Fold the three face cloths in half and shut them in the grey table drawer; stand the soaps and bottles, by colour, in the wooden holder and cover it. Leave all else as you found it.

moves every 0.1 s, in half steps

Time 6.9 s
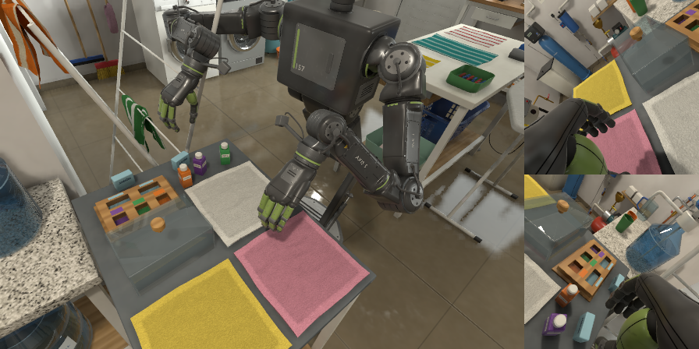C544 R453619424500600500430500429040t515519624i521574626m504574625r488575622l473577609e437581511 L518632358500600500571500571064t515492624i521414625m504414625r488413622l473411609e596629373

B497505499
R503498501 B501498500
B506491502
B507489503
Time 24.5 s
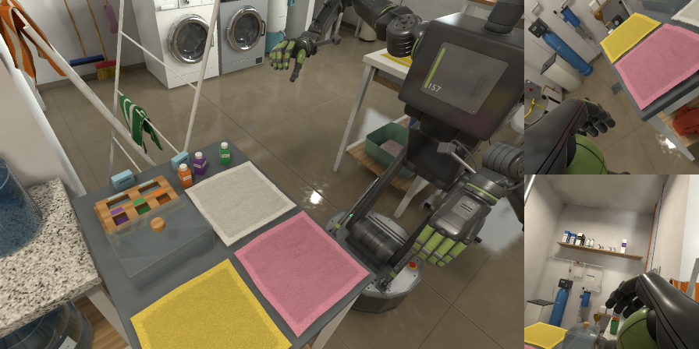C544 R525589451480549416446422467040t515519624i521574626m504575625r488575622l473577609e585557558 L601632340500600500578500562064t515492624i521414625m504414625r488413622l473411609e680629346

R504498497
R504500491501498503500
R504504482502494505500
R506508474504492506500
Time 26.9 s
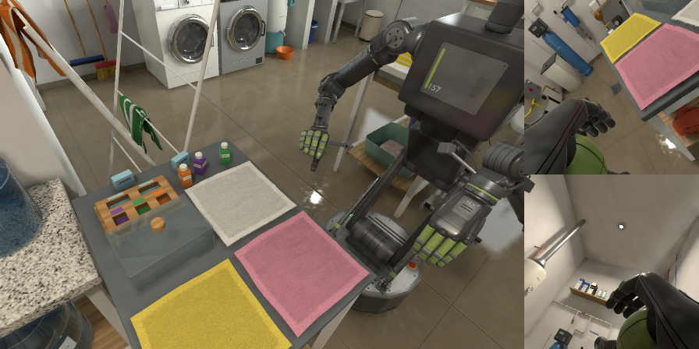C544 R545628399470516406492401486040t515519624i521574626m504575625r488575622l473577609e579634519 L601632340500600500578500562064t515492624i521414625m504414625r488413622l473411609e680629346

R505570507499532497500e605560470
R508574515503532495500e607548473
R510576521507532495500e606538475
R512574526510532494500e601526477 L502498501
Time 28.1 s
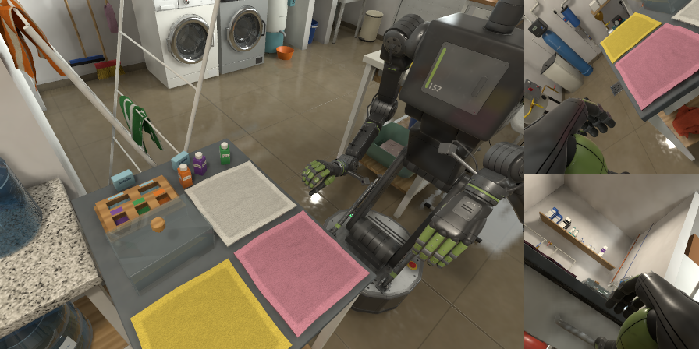C544 R553672415429539441470408475040t515519624i521574626m504575625r488575622l473577609e632646506 L601632340500600500578500562064t515492624i521414625m504414625r488413622l473411609e680629346

R508514511504506497500
R504504504
hold
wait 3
R498500504
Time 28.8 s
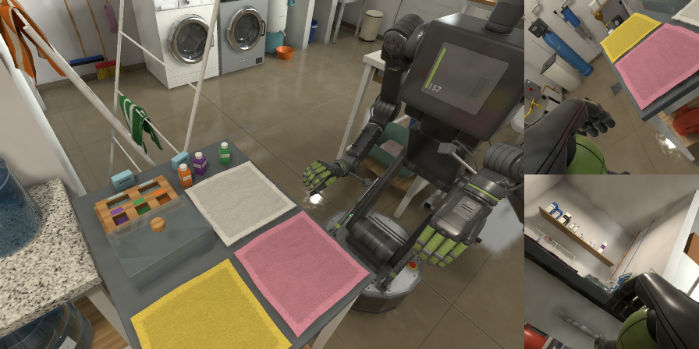C544 R553674416428540443468409475040t515519624i521574626m504575625r488575622l473577609e635646505 L601632340500600500578500562064t515492624i521414625m504414625r488413622l473411609e680629346

R496500503
hold
R499498502
hold
Rt500502500i500497500m500498500r500497500l500498500
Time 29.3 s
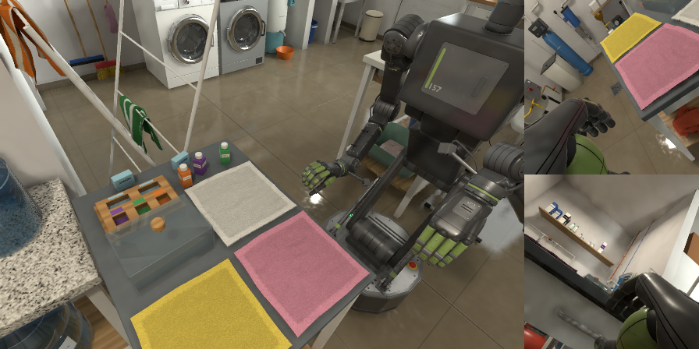C544 R553674416428540443468409475040t515519624i521574626m504575625r488575622l473577609e635646505 L601632340500600500578500562064t515492624i521414625m504414625r488413622l473411609e680629346

R494506495499500502500t501505499i500496499m500499500r500496500l500496500
R485514486496500504500t500501500i500498499r500498500l500499500
R471522472493500510500t501507499i500496499m500499500r500498500l500498500
R460530460488498514500t500499501i500501501
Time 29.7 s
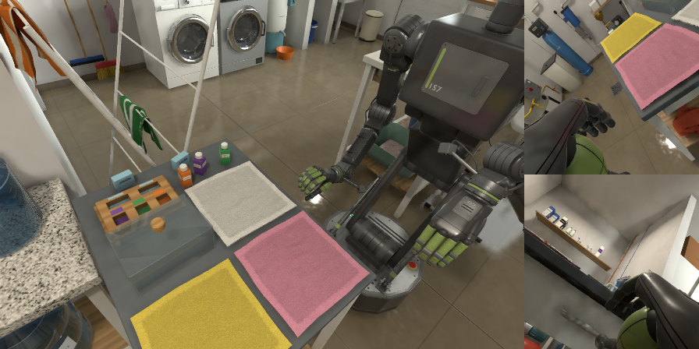C544 R549677413427536442472407478035t515522624i521570625m504573625r488572622l473574609e630648500 L601632340500600500578500562064t515492624i521414625m504414625r488413622l473411609e680629346

R453528454489498513500t500505499i500498500
R449520454494500508500t500498501i500501501
R454510462t500506499i500497499m500499500
R466506474499500502500t500498500i500501500
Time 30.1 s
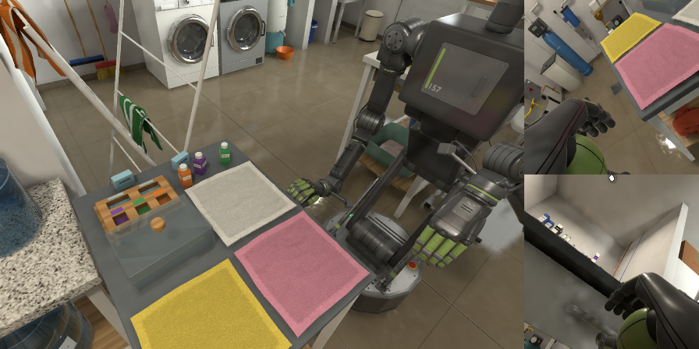C544 R538681402425527440479404483030t515526624i521569625m504572625r488571622l472573609e616651487 L601632340500600500578500562064t515492624i521414625m504414625r488413622l473411609e680629346

R479502487499500502500t500499500m500498500
hold
hold
hold
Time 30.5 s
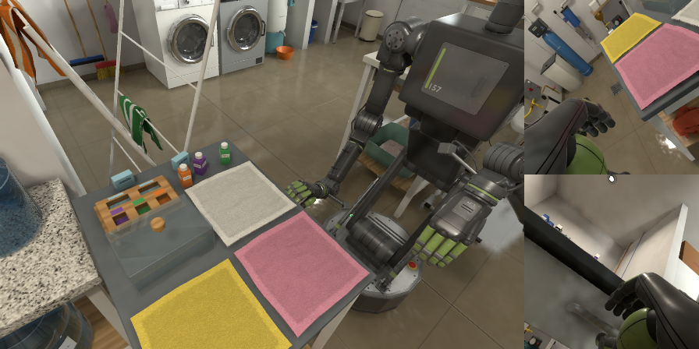C544 R536682401425526440480404483032t515524624i521570625m504570625r488571622l472573609e613651484 L601632340500600500578500562064t515492624i521414625m504414625r488413622l473411609e680629346

hold
hold
R502500501
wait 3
R499498502
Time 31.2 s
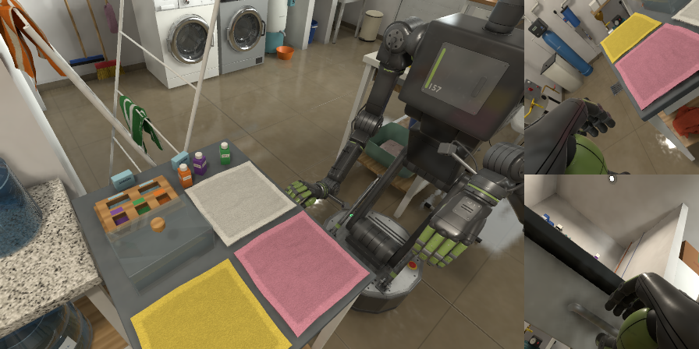C544 R536682401425527440479404483032t515524624i521570625m504570625r488571622l472573609e613651484 L601632340500600500578500562064t515492624i521414625m504414625r488413622l473411609e680629346

R496498498
R491498496
R491498496
R491498496497500501500
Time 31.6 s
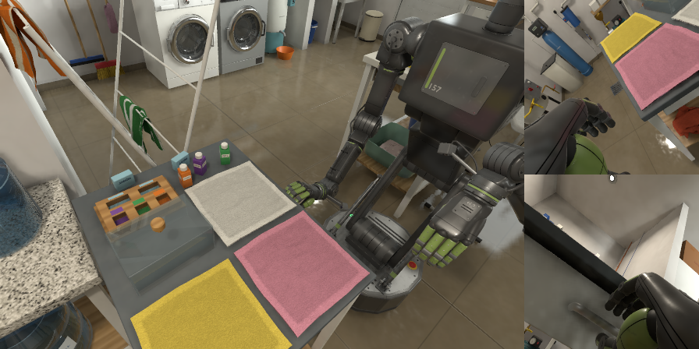C544 R535682400425527440480404483032t515524624i521570625m504570625r488571622l472573609e611651483 L601632340500600500578500562064t515492624i521414625m504414625r488413622l473411609e680629346

R492500494
R492498494
R492498494
R493500496
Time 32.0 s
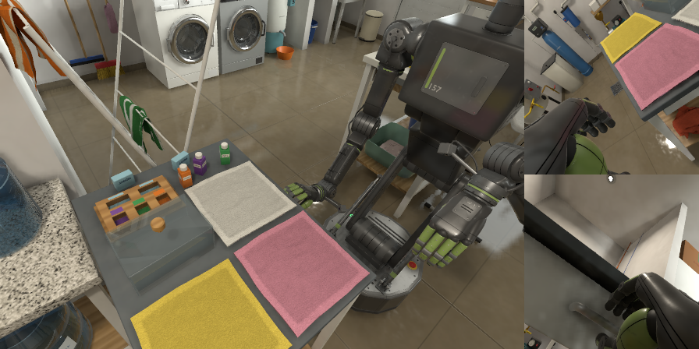C544 R533682398425526439480403484032t515524624i521570625m504570625r488571622l472573609e609651481 L601632340500600500578500562064t515492624i521414625m504414625r488413622l473411609e680629346

R493500496
R493498496
R495498497
hold
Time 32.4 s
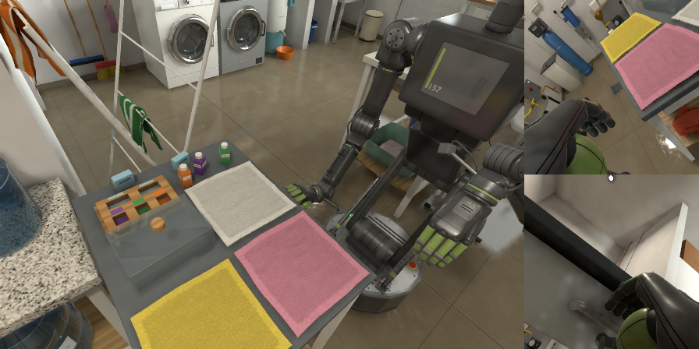C544 R531682397425526439480403484032t515524624i521570625m504570625r488571622l472573609e608650479 L601632340500600500578500562064t515492624i521414625m504414625r488413622l473411609e680629346

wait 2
Rt500504500i500496500m500496500r500495500l500495500
hold
Ri500496500m500496500r500495500l500495500
Rt500503500i500496500m500496500r500494500l500495500
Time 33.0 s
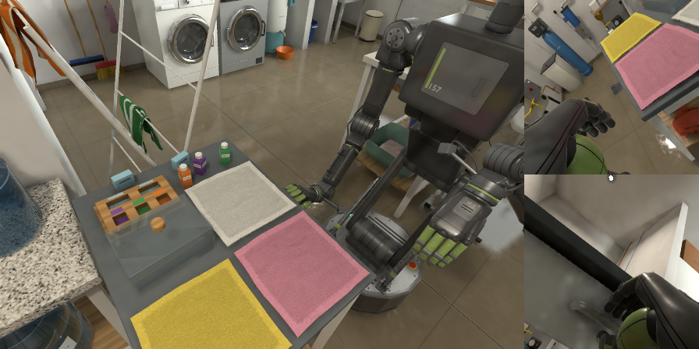C544 R531682397425526439480403484026t515527624i521567625m504567625r488567622l472569609e608650479 L601632340500600500578500562064t515492624i521414625m504414625r488413622l473411609e680629346

Rt500503500i500496500m500496500r500495500l500495500
Ri500496500m500496500r500494500l500495500
Rt500503500i500496500m500496500r500494500l500495500
Rt500503500i500496500m500496500r500494500l500495500
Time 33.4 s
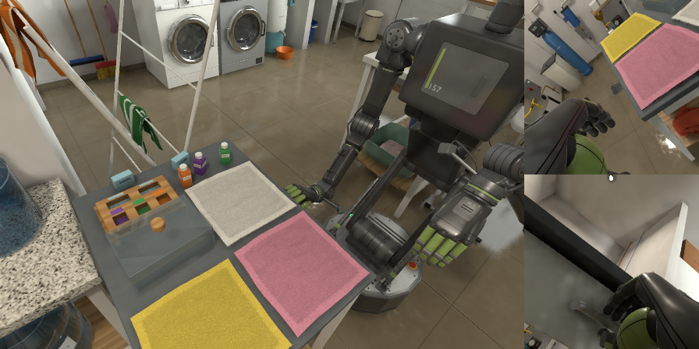C544 R531682397425526439480403484018t515530624i521563625m504563625r488560622l472563609e608650479 L601632340500600500578500562064t515492624i521414625m504414625r488413622l473411609e680629346

Rt500503500i500496500m500496500r500494500l500495500
Rt500503500i500496500m500496500r500494500l500494500
Rt500504500i500496500m500496500r500499499l500494500
Rt500499500i500495500m500496500
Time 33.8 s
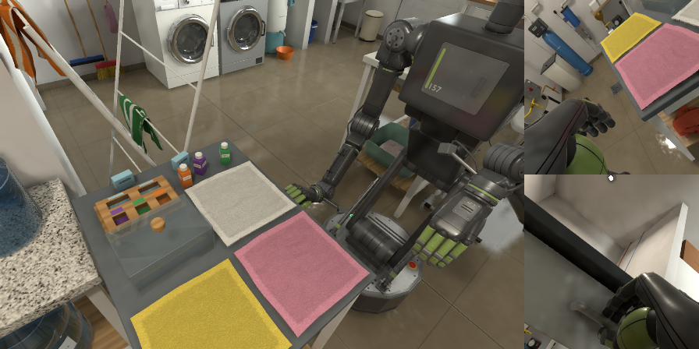C544 R531682397425526439480403484011t515532624i521558625m504558625r487555623l472557609e608650479 L601632340500600500578500562064t515492624i521414625m504414625r488413622l473411609e680629346

Ri500495500m500496500
Rt500501500i500498500m500501500
Rt501515496i500494497m500498498r500498499
Rt503528490i499487494m500494497r501497499
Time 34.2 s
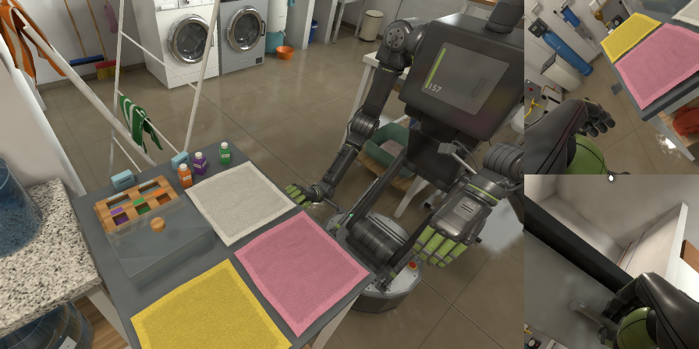C544 R531682397425526439480403484008t515533624i521555626m504556625r487556622l472553609e608650479 L601632340500600500578500562064t515492624i521414625m504414625r488413622l473411609e680629346

Rt504537482i498481490m500490495r501495498
Rr501494498
Ri497480491m501489495l500498500
Rr501494497
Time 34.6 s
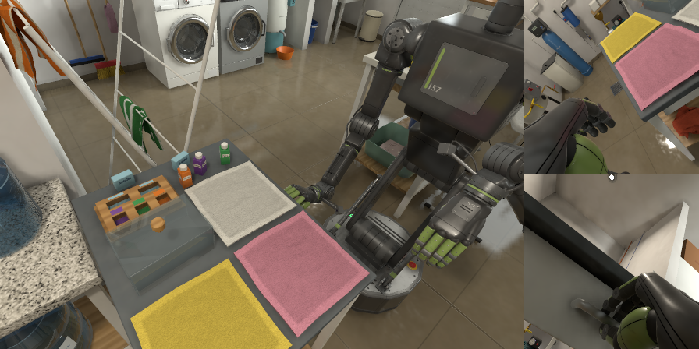C544 R530683396425526440480403484002t516537623i525553625m503554624r488556622l472553609e607650479 L601632340500600500578500562064t515492624i521414625m504414625r488413622l473411609e680629346

Rr501493497l501497499
Rl502497499
hold
R510494507t504534482i497483491m501492495r500496498l501498499
R514494512
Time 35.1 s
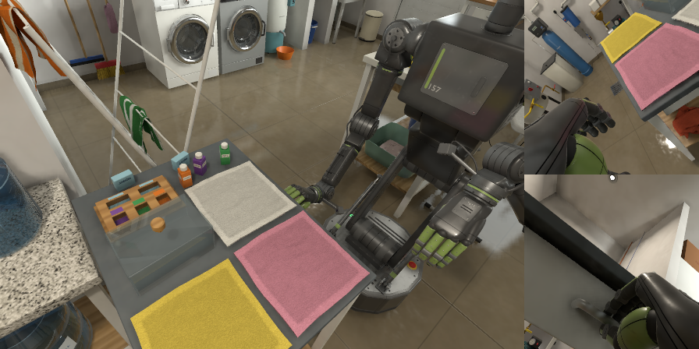C544 R531683396425526440480403483002t516537623i519553625m504554625r488556621l472553609e607650479 L601632340500600500578500562064t515492624i521414625m504414625r488413622l473411609e680629346

R522494518
R534494526
R540494531
R539494533
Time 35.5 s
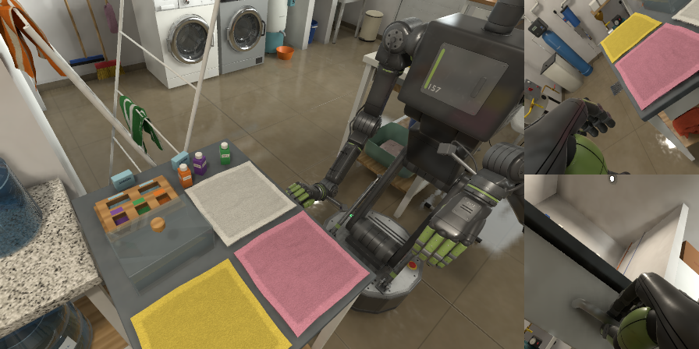C544 R535683400425526440480403483002t515537623i517553624m504554625r487556621l471553609e611651483 L601632340500600500578500562064t515492624i521414625m504414625r488413622l473411609e680629346

R538494532
R538494530
R538494532
R538494532
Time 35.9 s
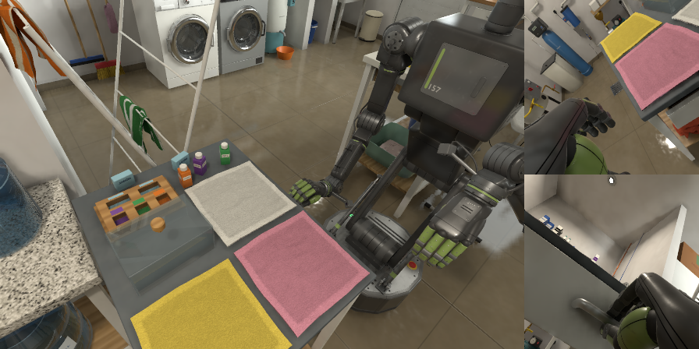C544 R541683404425526440480403483002t515537623i517553624m505554625r487556621l472553609e617651488 L601632340500600500578500562064t515492624i521414625m504414625r488413622l473411609e680629346

R538494532
R538494532
R539494533
R538494532
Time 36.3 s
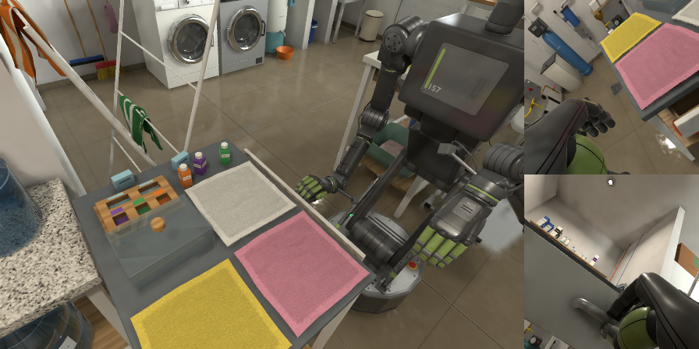C544 R547683410425526440480404483002t515537623i517553624m505554625r487556621l472553609e622650493 L601632340500600500578500562064t515492624i521414625m504414625r488413622l473411609e680629346

R538494532
R538494532
R539494533
R538494532
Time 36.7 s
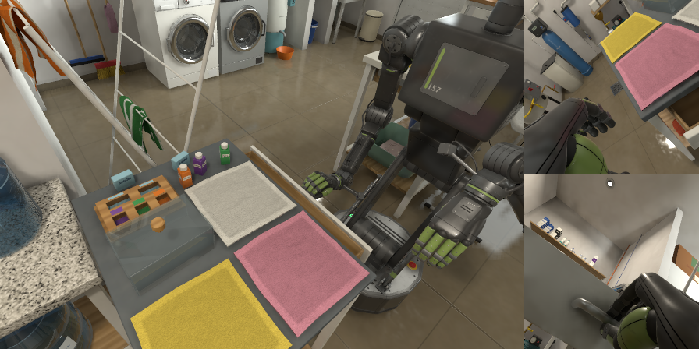C544 R554683414425526440480403483002t515537623i517553624m505554625r487556621l472553609e626649498 L601632340500600500578500562064t515492624i521414625m504414625r488413622l473411609e680629346

R538494532
R538494532
R539494533
R539494533
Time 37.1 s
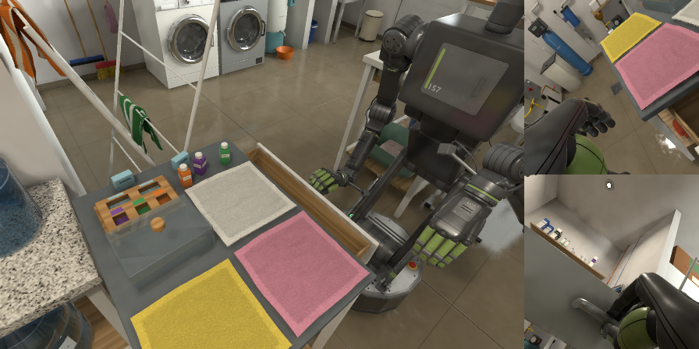C544 R560683419425526440480403483002t515537623i517553625m505554625r487556621l472553609e631648502 L601632340500600500578500562064t515492624i521414625m504414625r488413622l473411609e680629346

R536494531
R530494526
R523494521
hold
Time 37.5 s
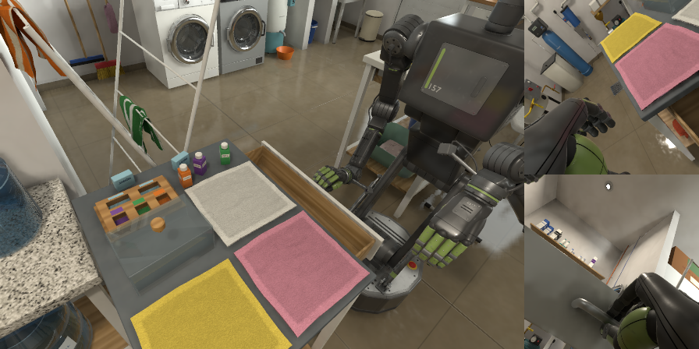C544 R563683422425526440480403483002t515537623i517553624m505554625r487556621l472553609e634647505 L601632340500600500578500562064t515492624i521414625m504414625r488413622l473411609e680629346

R510494512
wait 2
R510494512
R515494514
R518494518
